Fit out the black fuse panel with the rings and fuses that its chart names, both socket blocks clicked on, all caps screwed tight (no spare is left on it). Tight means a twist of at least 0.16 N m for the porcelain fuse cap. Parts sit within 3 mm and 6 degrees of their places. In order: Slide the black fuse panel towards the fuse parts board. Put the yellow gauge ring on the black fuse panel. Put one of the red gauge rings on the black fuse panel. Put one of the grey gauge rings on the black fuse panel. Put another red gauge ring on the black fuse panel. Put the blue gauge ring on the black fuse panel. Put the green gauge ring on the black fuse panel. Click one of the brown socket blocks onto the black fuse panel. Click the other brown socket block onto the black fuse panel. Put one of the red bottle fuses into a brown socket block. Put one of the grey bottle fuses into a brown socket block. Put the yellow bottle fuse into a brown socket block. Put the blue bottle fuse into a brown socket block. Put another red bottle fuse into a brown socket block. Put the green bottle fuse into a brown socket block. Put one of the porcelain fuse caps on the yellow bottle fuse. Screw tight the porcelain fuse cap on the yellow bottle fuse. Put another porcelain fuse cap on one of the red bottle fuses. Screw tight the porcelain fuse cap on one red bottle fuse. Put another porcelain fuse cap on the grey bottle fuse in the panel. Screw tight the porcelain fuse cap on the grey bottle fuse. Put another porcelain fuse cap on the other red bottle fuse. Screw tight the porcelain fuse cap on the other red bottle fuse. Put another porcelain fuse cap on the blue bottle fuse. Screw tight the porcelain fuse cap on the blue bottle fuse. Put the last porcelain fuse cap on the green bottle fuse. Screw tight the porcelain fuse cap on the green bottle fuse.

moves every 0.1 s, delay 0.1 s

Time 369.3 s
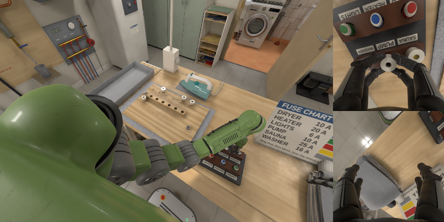C553 R649640257500600501469499595126t518426647i518574647m482574647r482426647e582602227 L587674322500600499437501578012t519513646i518486645m482486645r482513645e517626292 E537553

L498498500500559500500
L498498500500559500500t499491496i500515494m500514494r500486494
L498498500500559499500
L498498500500559499500
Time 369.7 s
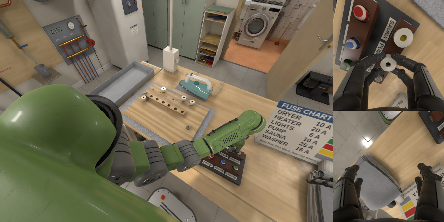C553 R649640257500600501469499595126t518426647i518574647m482574647r482426647e582602227 L587674322499600500515501599012t519513646i518486645m482486645r482513645e517625292 E537553

L498498500500559499500
L498499500500559500500
L498498500500559500500
L498498500500559500500
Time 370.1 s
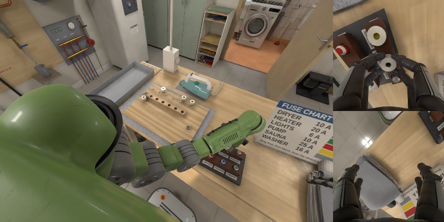C553 R649640257500600501469499595126t518426647i518574647m482574647r482426647e582602227 L587674322500600500583500555012t519513646i518486645m482486645r482513645e517624291 E537553

L498498500500560499500
L498498500500559499500
L498498500500559499500
L498498500500559500500
